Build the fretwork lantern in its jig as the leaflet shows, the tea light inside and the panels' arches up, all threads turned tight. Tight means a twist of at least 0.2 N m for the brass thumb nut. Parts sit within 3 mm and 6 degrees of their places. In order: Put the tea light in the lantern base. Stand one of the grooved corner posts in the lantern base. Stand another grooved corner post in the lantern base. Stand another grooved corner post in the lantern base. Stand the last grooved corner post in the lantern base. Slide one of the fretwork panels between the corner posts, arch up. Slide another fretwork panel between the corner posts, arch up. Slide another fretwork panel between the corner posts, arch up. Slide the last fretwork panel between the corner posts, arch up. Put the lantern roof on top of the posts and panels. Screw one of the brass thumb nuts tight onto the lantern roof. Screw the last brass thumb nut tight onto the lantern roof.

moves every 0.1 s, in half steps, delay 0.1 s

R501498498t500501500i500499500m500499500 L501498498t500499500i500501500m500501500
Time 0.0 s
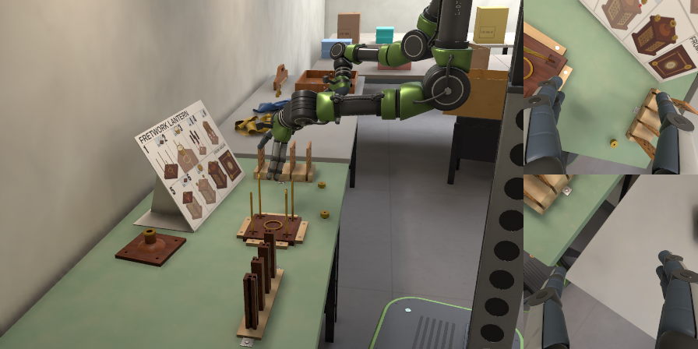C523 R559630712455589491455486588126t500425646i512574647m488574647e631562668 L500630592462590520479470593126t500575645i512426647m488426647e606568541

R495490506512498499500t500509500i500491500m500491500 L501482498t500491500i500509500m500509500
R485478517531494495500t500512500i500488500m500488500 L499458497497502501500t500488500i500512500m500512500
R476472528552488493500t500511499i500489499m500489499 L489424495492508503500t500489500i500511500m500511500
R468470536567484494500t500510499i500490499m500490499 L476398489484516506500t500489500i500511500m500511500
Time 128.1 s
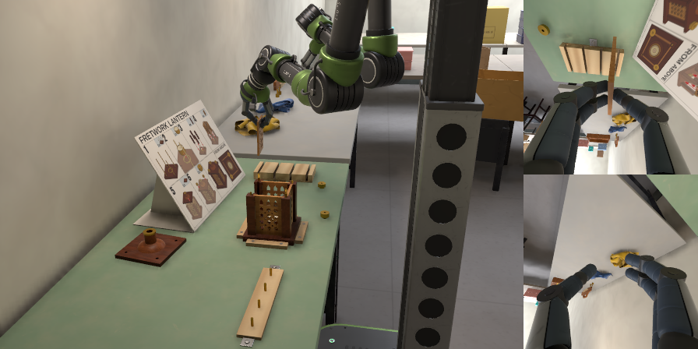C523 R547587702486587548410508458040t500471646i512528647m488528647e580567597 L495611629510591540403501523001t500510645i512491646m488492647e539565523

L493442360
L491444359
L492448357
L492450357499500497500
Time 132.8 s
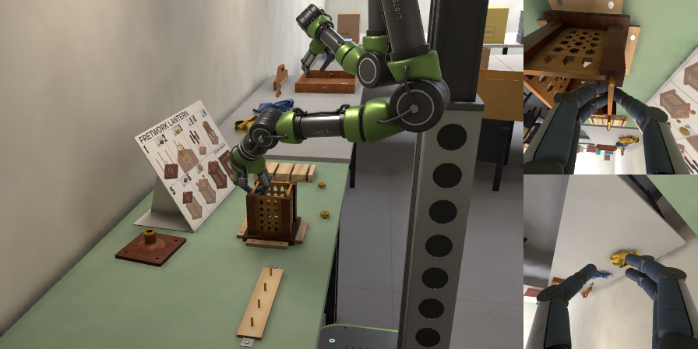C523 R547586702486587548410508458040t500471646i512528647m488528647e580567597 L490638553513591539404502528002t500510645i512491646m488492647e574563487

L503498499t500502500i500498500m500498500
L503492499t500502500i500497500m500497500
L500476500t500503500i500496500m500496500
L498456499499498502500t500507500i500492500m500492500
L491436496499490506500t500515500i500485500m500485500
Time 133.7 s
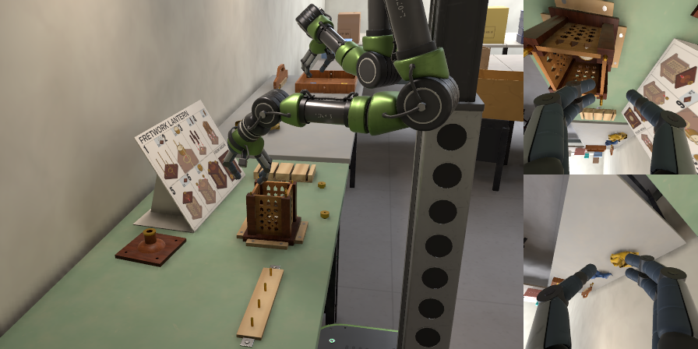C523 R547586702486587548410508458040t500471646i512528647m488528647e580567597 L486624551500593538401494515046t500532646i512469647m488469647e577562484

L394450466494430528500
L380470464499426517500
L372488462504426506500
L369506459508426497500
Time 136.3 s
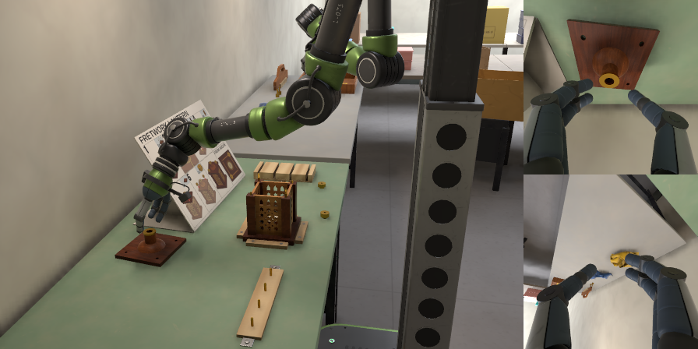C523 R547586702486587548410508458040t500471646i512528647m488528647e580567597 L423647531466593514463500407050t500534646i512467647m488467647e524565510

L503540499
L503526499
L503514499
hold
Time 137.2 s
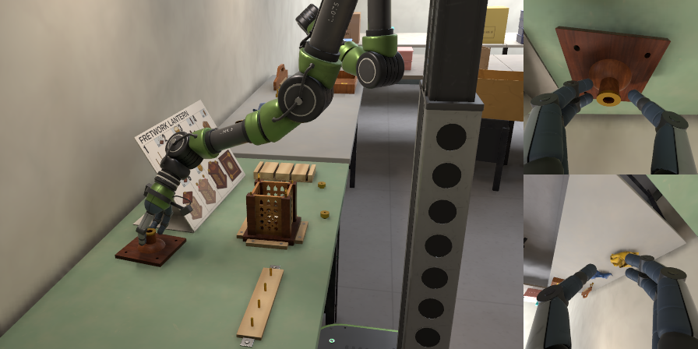C523 R547586702486587548410508458040t500471646i512528647m488528647e580567597 L423655531466593514463500407045t500531646i512469647m488469647e521564511

L501500498t500495500i500508500m500504500
Lt500495498i500504499m500504498
Lt500491497i500506498m500508497
Lt500487495i500509497m500512497
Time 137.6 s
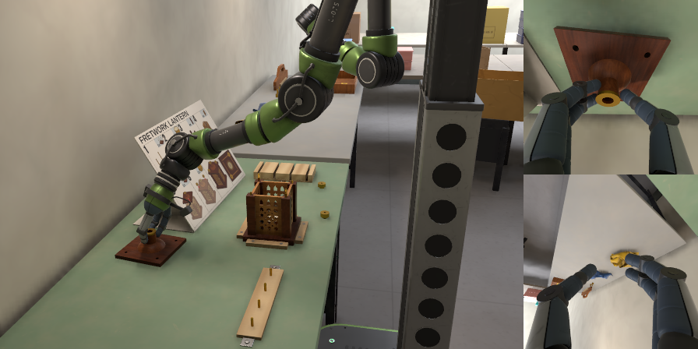C523 R547586702486587548410508458040t500471646i512528647m488528647e580567597 L423655531466593515462501407027t500522645i512478647m488478647e521564511

Lt500488496i500509497
Li500509497m500511497
L500494500
L503476499
L503450499
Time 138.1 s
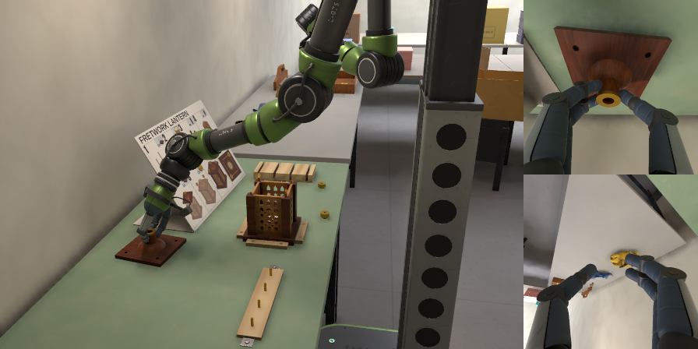C523 R547586702486587548410508458040t500471646i512528647m488528647e580567597 L423655531466593515462501407021t500519644i512480646m488480646e521564511

L504418497
L504392495
L506374492
L509366486500498500500
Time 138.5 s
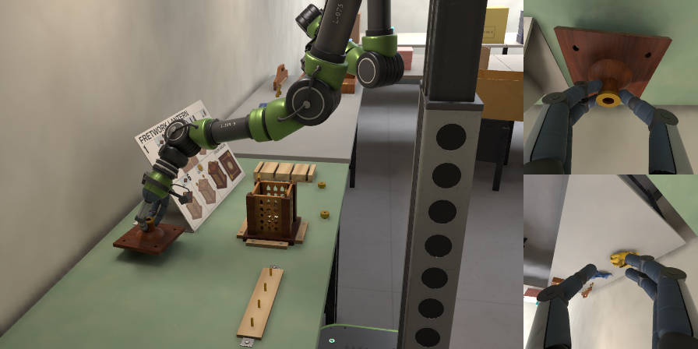C523 R547586702486587548410509458040t500471646i512528647m488528647e580567597 L423642531465593515462500407021t500519644i512480646m488480646e527566509

L513364477
L518368466500496500500
L534382445500496500500
L549396433500494500500
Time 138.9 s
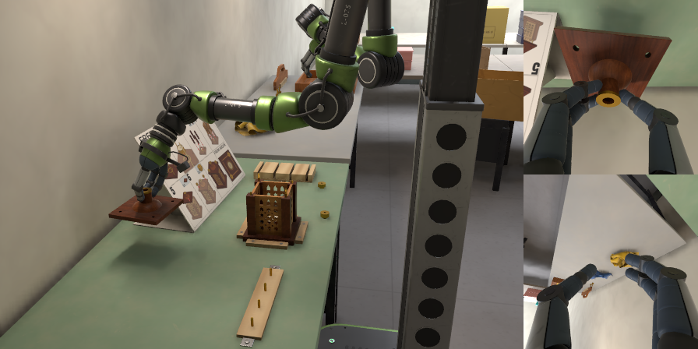C523 R547587702486587548410509458040t500471646i512528647m488528647e580567597 L425620527465593514464500407021t500519644i512480646m488480646e533567506

L567402447501492498500
L576404478501492498500
L583418521501492498500
L586444556501492498500
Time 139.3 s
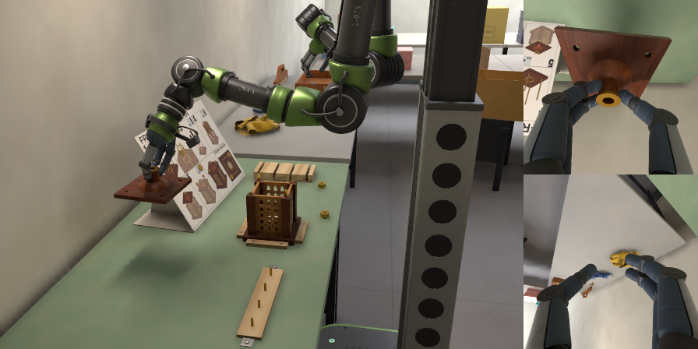C523 R547586702486587548410509458040t500471646i512528647m488528647e580567597 L434606519465593513467501406021t500519644i512480646m488480646e540568503

L582490576501492498500
L572532578
L552558560
L532562535
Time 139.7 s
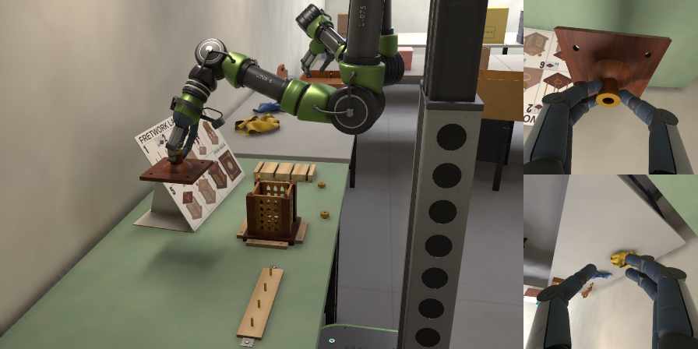C523 R547587702486587548410509458040t500471646i512528647m488528647e580567597 L447601529465593512471501404021t500519644i512480646m488481646e546568502

L517542515501500498500
L508522506
hold
hold
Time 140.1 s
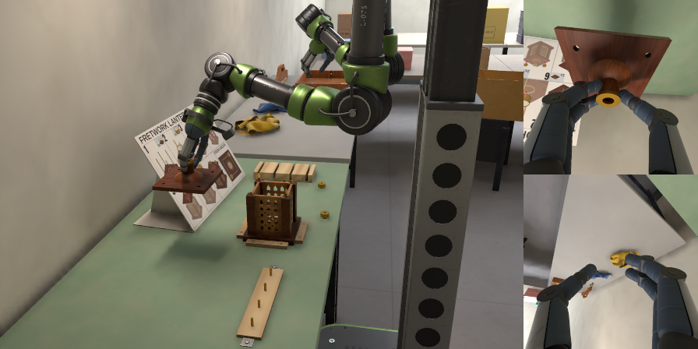C523 R547586702486587548410509458040t500471646i512528647m488528647e580567597 L451610534466593512471501404021t500519644i512480646m488481646e548568500

L503498499
hold
B497498500
B488493500
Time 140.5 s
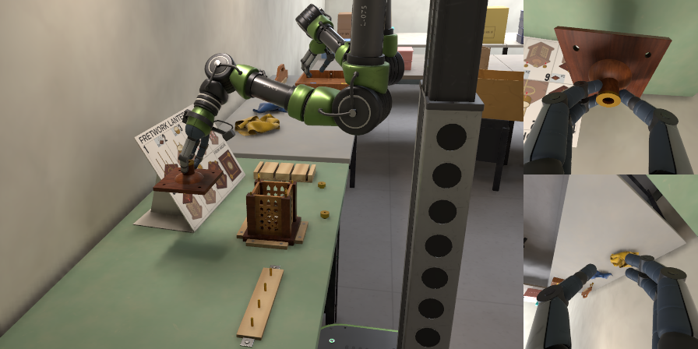C523 R547586702486587548410509458040t500471646i512528647m488528647e580567597 L451610534466593512471502404021t500519644i512480646m488481646e549568501

B475485500
B463478500
B454474500
B450471500
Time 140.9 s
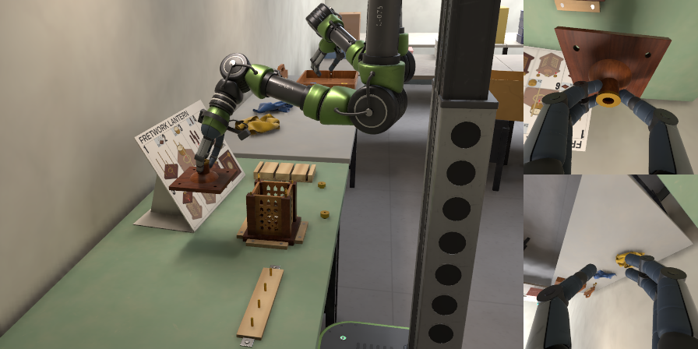C523 R559586705486587548410509458040t500471646i512528647m488528647e591567600 L463610537466593512471502404021t500519644i512480646m488481646e559568503

B450471500
B454473500
B461478500
B472484500
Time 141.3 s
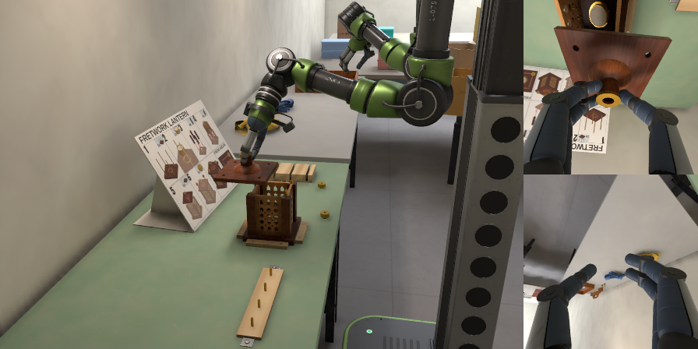C523 R585587713486587548410508458040t500471646i512528647m488528647e614567607 L489609545466593512471501404021t500519644i512480646m488481646e583568510

B485492500
hold
Li500508498m500512496
hold
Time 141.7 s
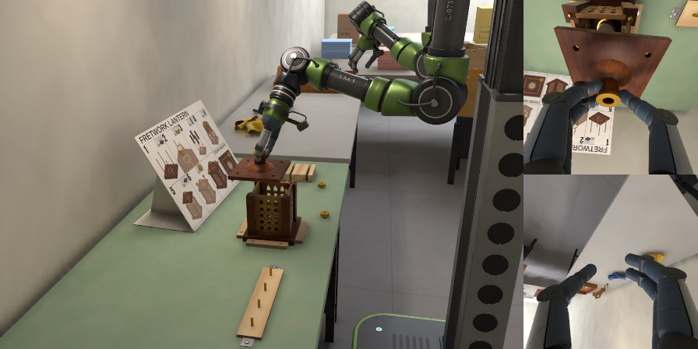C523 R590586714486587548410508458040t500471646i512528647m488528647e623567610 L494610546466593512471502404021t500519644i512480646m488481646e591568513

hold
hold
hold
hold
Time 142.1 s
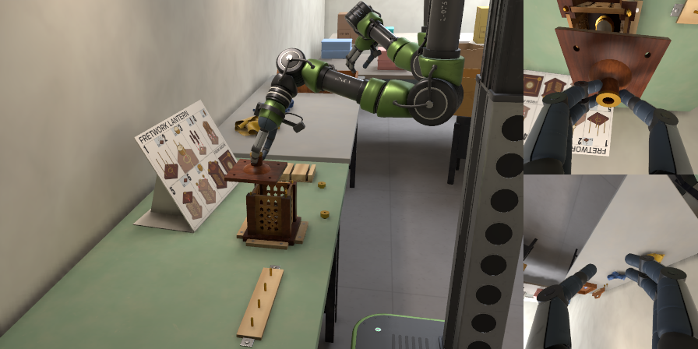C523 R589586714486587548410509458040t500471646i512528647m488528647e623567610 L493610546466593512471502404021t500519644i512480646m488481646e591568513

hold
hold
hold
hold
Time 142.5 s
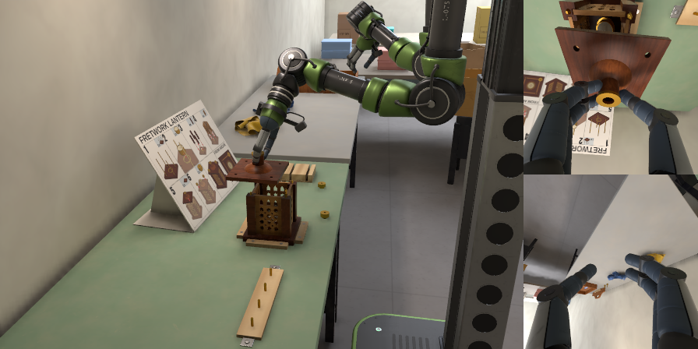C523 R589587714486587548410508458040t500471646i512528647m488528647e623567610 L493610546466593512471502404021t500519644i512480646m488481646e591568513

hold
hold
L513484501500498500500
L522476506500496500500
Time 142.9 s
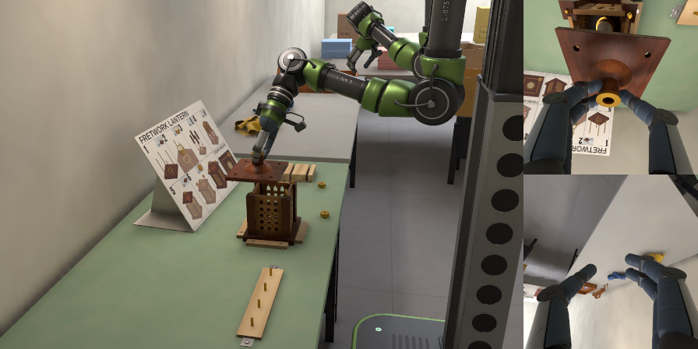C523 R590586714486587548410508458040t500471646i512528647m488528647e623567610 L494609546466593512472502404021t500519644i512480646m488481646e591568513

L538480513501494498500
L551496519501492498500
L546514519501492498500
L533524513
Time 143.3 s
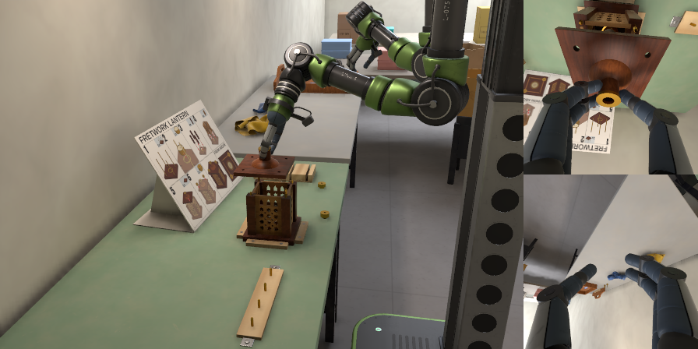C523 R589587714486587548410509458040t500471646i512528647m488528647e623567610 L499608549466593511475502403021t500519644i512480646m488481646e593568512

L519522507
hold
hold
hold
